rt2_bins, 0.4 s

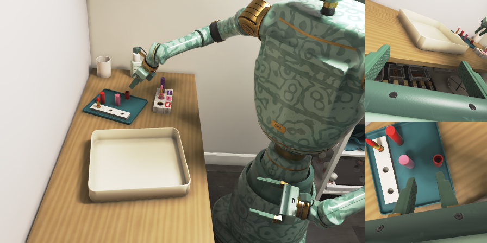R 310 -643 114, 25 -47 -85, -88 -48 0, 32. L 349 104 100, 51 -86 -7, -84 -51 19, 110. Camera 1052 468 904, -56 -58 -59, -76 64 9

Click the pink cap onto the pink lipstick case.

0 173 106 107 129 127 131 181 128 128 128 128 128 128 0
